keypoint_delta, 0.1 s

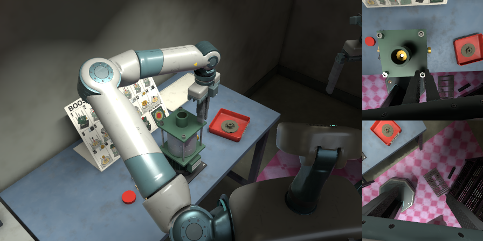R 548 669 854, 0 100 1, 99 0 14, 128. L 75 810 861, 0 100 1, 57 0 82, 12. Base. Camera 1088, 0 69 72, 100 0 0

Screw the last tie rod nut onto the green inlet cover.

R500500500 L500507501493501490507501510 B500500500
